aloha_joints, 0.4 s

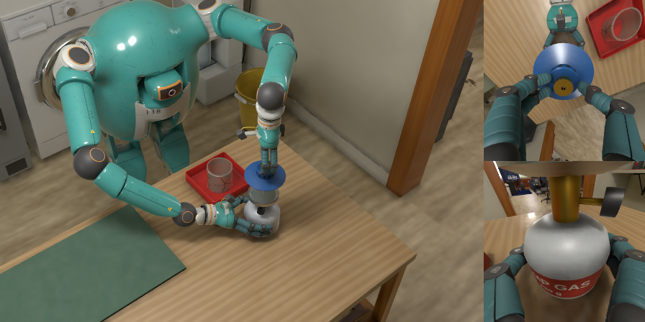R joints 84 38 -96 71 41 24 126, 591 69 44, 31 92 -25, 95 -32 2, 100, tips 0 -56 147, 12 62 147, -12 61 148. L joints 118 36 -82 55 -74 95 -162, 594 73 263, 0 0 -100, -90 44 -1, 38, tips 0 29 145, 12 -27 146, -12 -27 146. Torso joints 454. Base. Camera 1521 -653 1469, -57 40 -71, 55 84 3
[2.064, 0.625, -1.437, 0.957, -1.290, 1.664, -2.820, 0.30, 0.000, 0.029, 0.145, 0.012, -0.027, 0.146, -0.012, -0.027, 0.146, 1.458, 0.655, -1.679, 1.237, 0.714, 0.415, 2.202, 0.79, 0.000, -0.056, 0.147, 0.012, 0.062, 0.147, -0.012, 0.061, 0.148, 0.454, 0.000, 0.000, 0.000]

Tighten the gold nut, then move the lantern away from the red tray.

[2.100, 0.621, -1.500, 0.943, -1.234, 1.646, -2.217, 0.31, 0.000, 0.029, 0.145, 0.012, -0.027, 0.146, -0.012, -0.027, 0.146, 1.457, 0.655, -1.682, 1.236, 0.712, 0.409, 2.199, 0.67, 0.000, -0.030, 0.147, 0.012, 0.039, 0.149, -0.012, 0.037, 0.149, 0.452, 0.000, 0.000, 0.000]
